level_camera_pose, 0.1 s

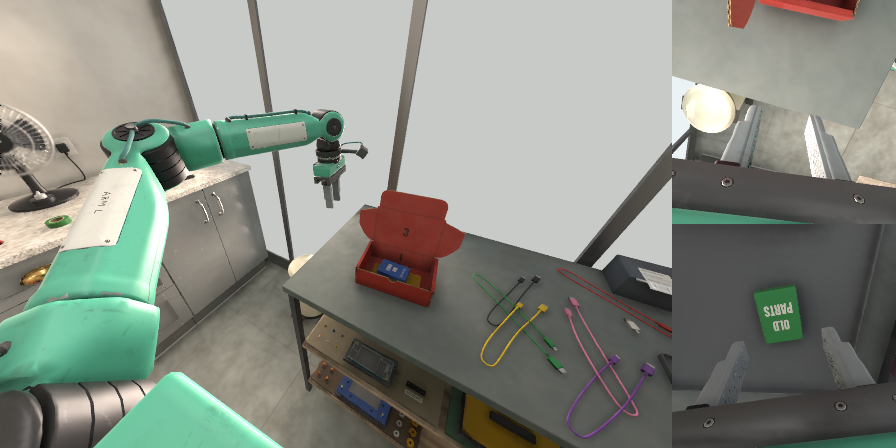R 951 465 21, 0 100 -2, 35 2 94, 66. L -9 321 594, 8 100 -3, -41 0 -91, 40. Base. Camera 547, 0 57 83, 100 0 0
R738616255500600498535502594066 L498580399508600497459500409040 B500500500

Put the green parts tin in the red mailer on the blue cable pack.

R737625255500600499535501593066
